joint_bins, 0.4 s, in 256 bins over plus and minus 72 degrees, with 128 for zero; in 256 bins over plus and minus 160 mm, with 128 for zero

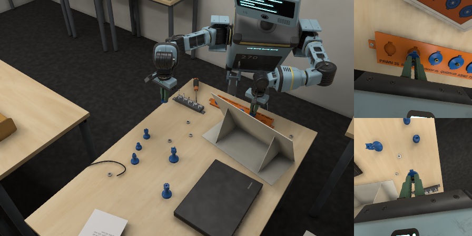R joints 135 45 -76 49 -100 111 39, 623 -485 966, 0 -1 -100, -59 -81 1, 9. L joints 126 8 -95 94 -89 85 55, 468 -32 789, -1 0 -100, -51 -86 0, 9. Torso joints 284. Base. Camera 1732 -305 1898, -72 -8 -69, -11 99 0

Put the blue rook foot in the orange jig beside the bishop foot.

128 128 128 128 128 128 128 0 127 127 127 126 127 127 127 0 128 128 128 128
